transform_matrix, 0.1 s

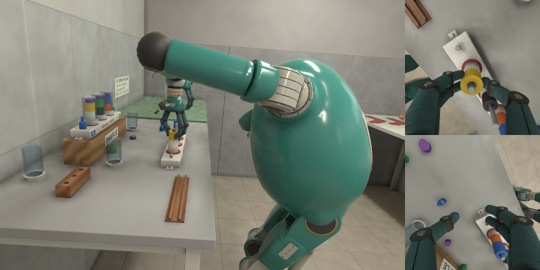R 545 -282 153, 0 0 -100, -99 17 0, 47, tips 0 -33 145, 12 31 147, -12 31 147. L 437 53 105, -1 0 -100, 97 -26 -1, 29, tips 0 23 145, 12 -22 147, -12 -23 146. Base. Camera 43 936 386, 29 -92 -28, -95 -32 7
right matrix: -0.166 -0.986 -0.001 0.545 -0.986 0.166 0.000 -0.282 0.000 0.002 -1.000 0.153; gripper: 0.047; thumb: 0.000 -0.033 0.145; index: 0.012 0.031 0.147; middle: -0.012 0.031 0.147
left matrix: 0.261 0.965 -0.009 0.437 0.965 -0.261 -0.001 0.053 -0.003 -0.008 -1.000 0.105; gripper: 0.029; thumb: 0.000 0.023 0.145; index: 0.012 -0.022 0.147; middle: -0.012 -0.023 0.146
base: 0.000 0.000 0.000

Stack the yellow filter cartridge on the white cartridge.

right thumb: 0.000 -0.032 0.146
left matrix: 0.260 0.965 -0.009 0.437 0.965 -0.261 -0.001 0.053 -0.003 -0.008 -1.000 0.107; gripper: 0.016; index: 0.012 -0.023 0.147
